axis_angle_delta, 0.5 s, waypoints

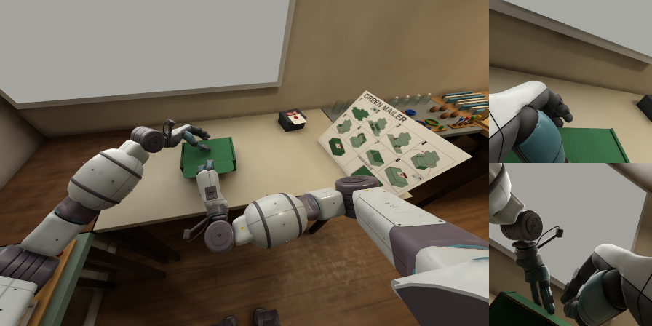R 568 59 125, 88 3 -47, 47 1 88, 0, tips 20 54 151, 31 66 154, 6 63 154. L 764 65 93, -5 -77 -63, -99 -4 13, 77, tips 21 -11 153, 30 -108 155, 6 -108 155. Base. Head -10 50. Camera 174 -14 618, 63 -11 -77, -17 -98 0

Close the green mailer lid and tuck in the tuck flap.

right position: 2.7 0.3 -0.9; rotation: -0.03 1.00 -0.04 23.8; gripper: 0.0; thumb: 0.0 -0.2 0.1; index: 0.0 0.0 0.0; middle: 0.0 -0.1 0.0
left position: -0.2 -0.1 -0.4; rotation: 0.09 0.98 -0.15 6.5; gripper: 8.4; thumb: -1.8 0.7 -0.3; index: 0.0 0.0 0.0; middle: 0.0 0.0 -0.1
base: 0.0 0.0 0.0
